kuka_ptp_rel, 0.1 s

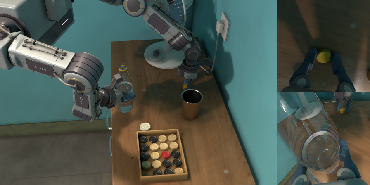R joints 89 2 14 109 -58 31 -99, 308 38 83, 35 83 -43, 92 -39 0, 60. L joints 85 2 14 37 21 -46 4, 515 220 17, 0 0 -100, 38 -92 -1, 30. Torso joints 614. Base. Camera 648 -805 896, -24 70 -67, 95 31 -2

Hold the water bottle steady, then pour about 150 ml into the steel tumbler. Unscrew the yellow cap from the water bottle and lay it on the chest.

R: GRIP(55.4)
L: PTP_REL {A1 0.02, A2 0.01, A3 0.01, A4 0.05, A5 0.00, A6 0.03, A7 0.00}
L: GRIP(49.9)
